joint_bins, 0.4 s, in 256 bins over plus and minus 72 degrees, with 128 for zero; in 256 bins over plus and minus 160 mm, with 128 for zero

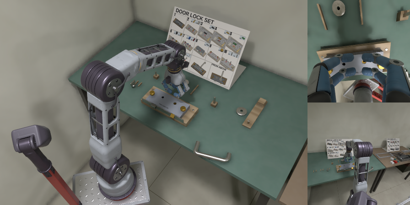R joints 50 7 109 0 64 93, 606 -343 97, 0 1 -100, -80 -60 -1, 16, tips 19 -17 130, 18 14 129, -18 14 129, -18 -15 129. Torso joints 186. Base. Camera -295 -185 1143, 64 -3 -77, -17 -98 -10

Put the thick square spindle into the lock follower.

147 143 107 128 133 102 38 128 130 127 128 128 129 128 128 129 128 128 129 128 128 128 128
